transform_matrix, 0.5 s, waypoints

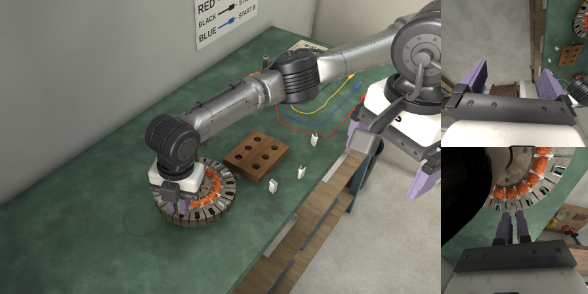R 721 -267 121, 0 0 -100, -69 73 0, 12. L 531 11 379, 0 0 -100, 0 -100 0, 94. Base. Camera 912 208 746, -38 -63 -68, -85 52 0
right matrix: -0.725 -0.688 -0.001 0.721 -0.688 0.725 -0.001 -0.267 0.001 0.000 -1.000 0.121; gripper: 0.012
left matrix: 1.000 0.001 0.000 0.531 0.001 -1.000 0.000 0.011 0.000 0.000 -1.000 0.379; gripper: 0.094
base: 0.000 0.000 0.000

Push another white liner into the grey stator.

right matrix: -0.725 -0.688 -0.001 0.722 -0.688 0.725 -0.001 -0.267 0.001 0.000 -1.000 0.111; gripper: 0.009
